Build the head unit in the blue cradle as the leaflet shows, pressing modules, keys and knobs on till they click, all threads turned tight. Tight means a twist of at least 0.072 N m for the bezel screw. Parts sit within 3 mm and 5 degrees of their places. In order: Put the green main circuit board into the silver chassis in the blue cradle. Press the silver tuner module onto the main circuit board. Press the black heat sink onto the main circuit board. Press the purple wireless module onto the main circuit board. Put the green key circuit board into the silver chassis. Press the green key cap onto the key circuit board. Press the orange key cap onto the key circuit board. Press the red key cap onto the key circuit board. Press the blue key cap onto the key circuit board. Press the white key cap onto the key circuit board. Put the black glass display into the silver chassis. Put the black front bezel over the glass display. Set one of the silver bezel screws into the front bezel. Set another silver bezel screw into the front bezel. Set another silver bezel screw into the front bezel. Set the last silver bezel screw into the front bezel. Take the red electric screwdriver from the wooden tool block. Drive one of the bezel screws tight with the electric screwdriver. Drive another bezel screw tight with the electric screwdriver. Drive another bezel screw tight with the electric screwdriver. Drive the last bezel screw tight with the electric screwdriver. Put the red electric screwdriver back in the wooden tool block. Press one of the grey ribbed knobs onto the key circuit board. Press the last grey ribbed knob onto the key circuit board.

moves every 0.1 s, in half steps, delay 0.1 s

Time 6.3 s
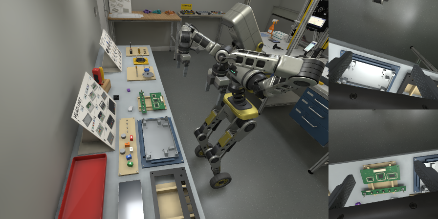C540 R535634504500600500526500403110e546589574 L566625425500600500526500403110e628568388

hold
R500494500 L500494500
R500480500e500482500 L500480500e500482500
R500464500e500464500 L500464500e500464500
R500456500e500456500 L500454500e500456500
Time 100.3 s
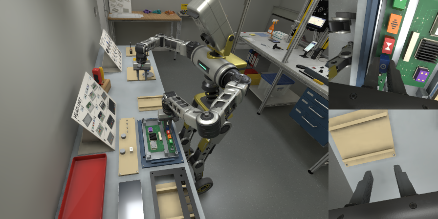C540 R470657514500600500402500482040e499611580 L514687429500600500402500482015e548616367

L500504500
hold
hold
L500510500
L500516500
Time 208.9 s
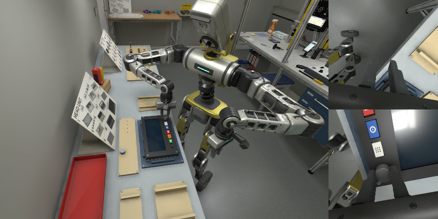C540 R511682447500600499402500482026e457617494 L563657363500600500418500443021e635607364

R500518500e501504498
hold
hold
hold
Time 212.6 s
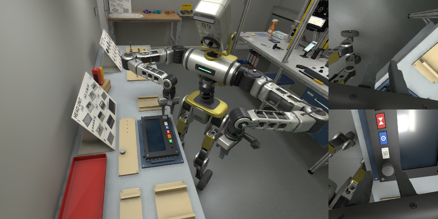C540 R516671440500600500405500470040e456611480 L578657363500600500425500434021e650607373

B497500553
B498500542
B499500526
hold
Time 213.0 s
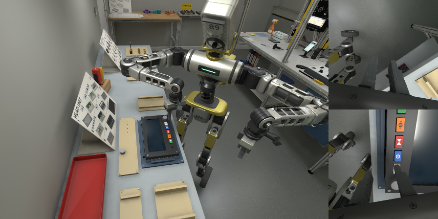C540 R523671433500600500409500458040e458611467 L594657364500600500434500425021e662607382

R498500500 L496500501
R498500500 L498500500
hold
hold
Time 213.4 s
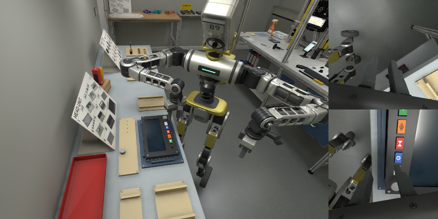C540 R522671433500600500409500458040e458611465 L594657365500600500434500425021e664607384

hold
hold
R483500490500502500500
R461502477500504500500
R439502462500506500500
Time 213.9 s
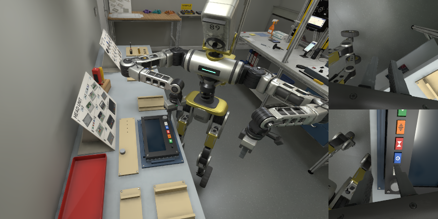C540 R521671432500600500409500458040e458611466 L594657364500600500434500425021e664607384

R424502453500508500500
R417502449500510500500
R414502448500510500500
R414502448500510500500
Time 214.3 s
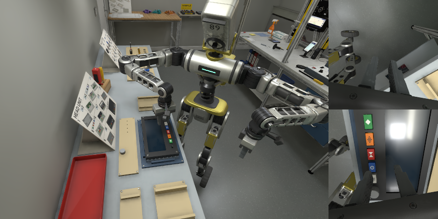C540 R503671421500600500406500465040e454610474 L594657365500600500434500425021e664607384

R414502448498510500500
R414504448499510502500
R414504448500510502500
R416506447500512500500e506498484
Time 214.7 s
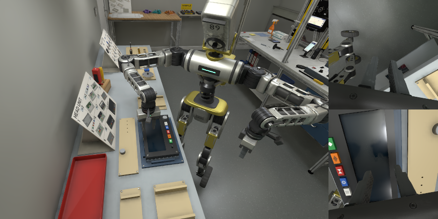C540 R486672410500600500404500471040e454610475 L594657365500600500434500425021e664607384

R417510449498512500500e509500477
R421518450499512502500e512506474
R426522453499510502500e515512469
R434530459e516512467
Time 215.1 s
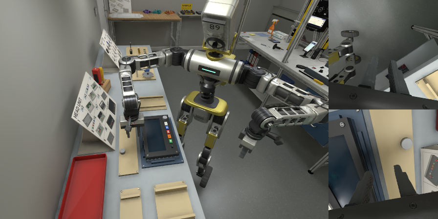C540 R468674399500600501402501480040e456611470 L594657365500600500434500425021e664606384

R445540464
R465542476
R482538488
R495522495
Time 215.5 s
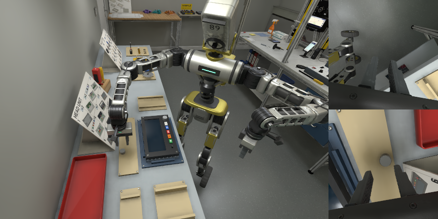C540 R455682392500600500402500482040e460615463 L594657364500600500434500425021e664607384

R500508498
hold
hold
R500510502
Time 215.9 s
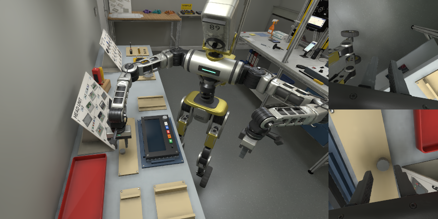C540 R455685391500600500402500482040e461616462 L594657364500600500434500425021e664607384

R502522501
R500534502500502498500
R500538500
R500536500500500500500
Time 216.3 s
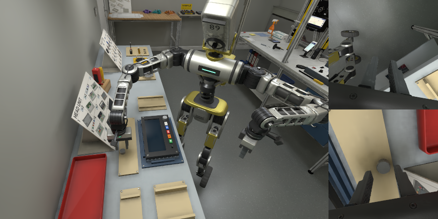C540 R455690392500600500402500482040e461618462 L594657365500600500434500425021e664607384

R502530500
R500516500
hold
hold
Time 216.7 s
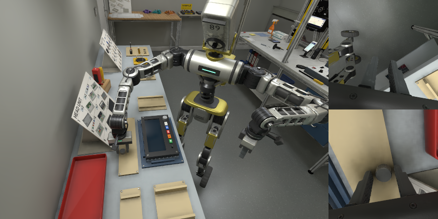C540 R455696392500600500402500483040e462621461 L594657364500600500434500425021e664607384

R500500500
hold
hold
R500500500500500500460
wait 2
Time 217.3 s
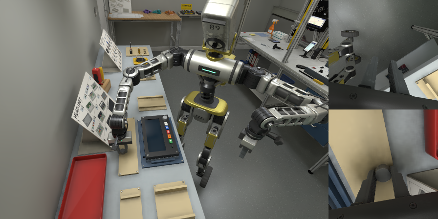C540 R455696392500600500402500482027e462621461 L594657365500600500434500425021e664607384

hold
R502488500
R504468501
R517452502
R542444502
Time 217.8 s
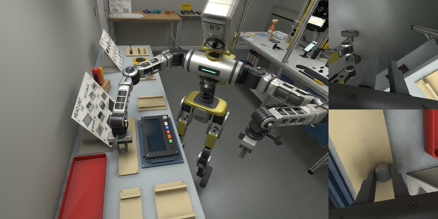C540 R455693392500600500402500482027e462620461 L594657364500600500434500425021e664607384

R562444501
R577452501
R585462503
R590466504
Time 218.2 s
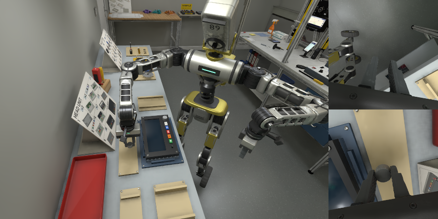C540 R468681392500600499402500483027e460614463 L594657365500600500434500425021e664607384

R594470503
R596474504
R598476504
R598478502
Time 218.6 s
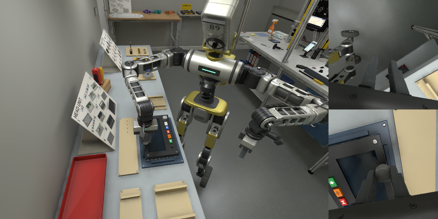C540 R489674393500600500402500482027e462612459 L594657365500600500434500425021e664607384

R596484502
R594492503
R583506503e533498460
R567524503502500500500
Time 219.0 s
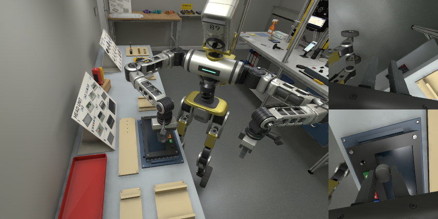C540 R510670393500600500402500483027e467611452 L594657365500600500434500425021e664607384

R546534501
R521538501
R504528501
hold
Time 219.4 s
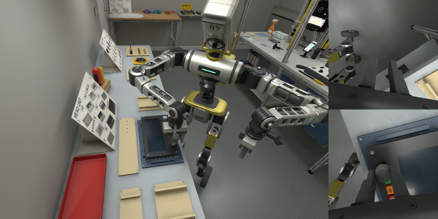C540 R520677394500600501402500483027e472613447 L594657364500600500434500425021e664607384

R500502500
hold
hold
hold
R500510500
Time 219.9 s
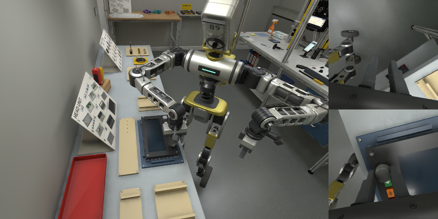C540 R520679394500600500402500483027e472614447 L594657365500600500434500425021e664607384

R498520500
R498522500
R500516500498500500500
R500516500
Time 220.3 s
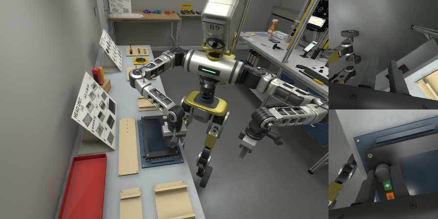C540 R520682394500600500402500482027e472616447 L594657365500600500434500425021e664607384

R500514500
hold
hold
hold
hold
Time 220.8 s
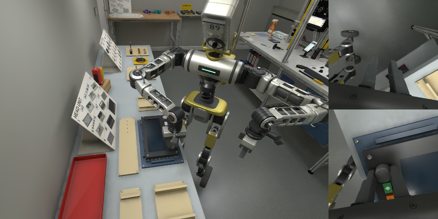C540 R520684394500600500402500482027e473617447 L594657365500600500434500425021e664607384

R500510500
R500516500
R500522500
R500526500
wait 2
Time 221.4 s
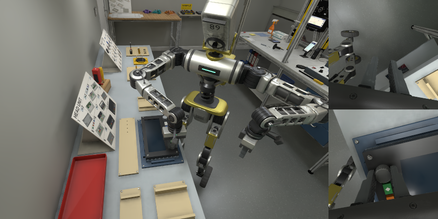C540 R520685394500600499402500482028e473617447 L594657365500600500434500425021e664607384

R500508502
R500500502
R500498502
hold
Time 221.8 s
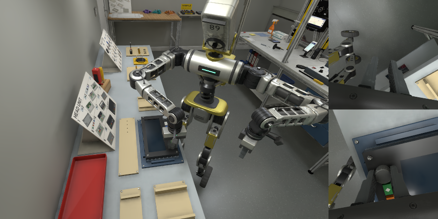C540 R520685394500600499402500482027e473617447 L594657364500600500434500425021e664607384

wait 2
R498498500502500500513
hold
R500500500
hold
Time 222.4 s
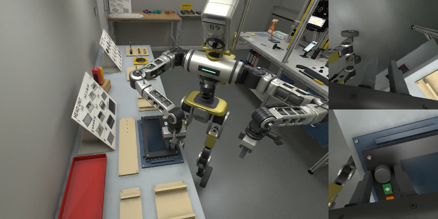C540 R520684394500600500402500482040e473617447 L594657364500600500434500425021e664607384

R500496500
R498478500
R495458503
R478448518
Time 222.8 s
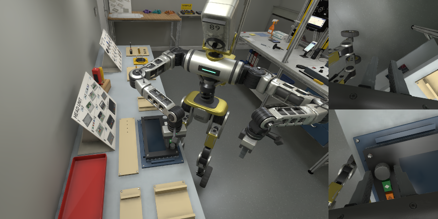C540 R520681394500600500402500482040e472616447 L594657364500600500434500425021e664607384

R458448536
R442460548
R432472557
R427482560
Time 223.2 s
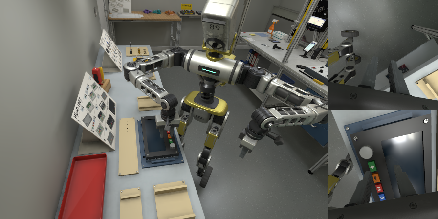C540 R510671402500600500402500482040e464611455 L594657365500600500434500425021e664607384

R425488563
R424492565
R422494566
R419496564e474490593
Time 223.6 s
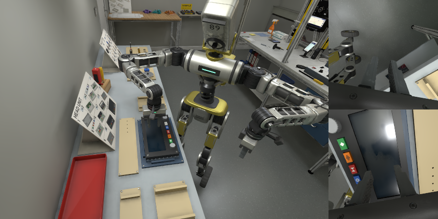C540 R493669417500600500402500482040e454609474 L594657364500600500434500425021e664607384

R419496564e481488596
R423496563
R429498560
R445498545
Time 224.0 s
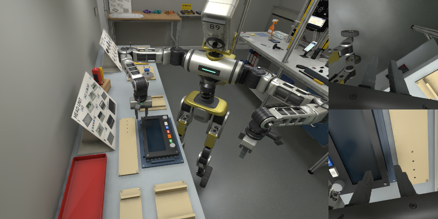C540 R475668431500600500402500482040e450607496 L594657365500600500434500425021e664606384

R462498530
R481500515
hold
R500500500
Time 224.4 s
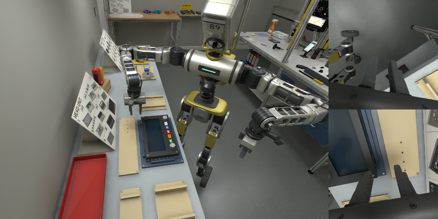C540 R469667436500600500402500482040e450607506 L594657365500600500434500425021e664606384

hold
hold
hold
hold
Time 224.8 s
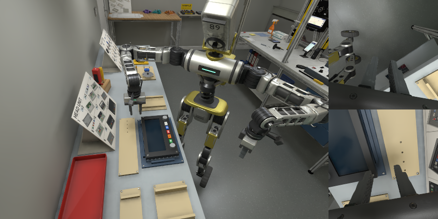C540 R469667436500600500402500482040e450607506 L594657365500600500434500425021e664606384

hold
hold
hold
hold
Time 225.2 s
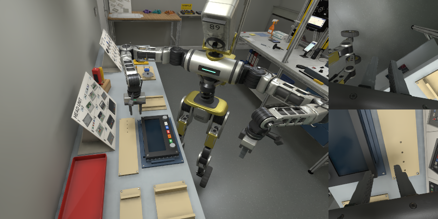C540 R469667436500600500402500482040e450607506 L594657364500600500434500425021e664606384

done
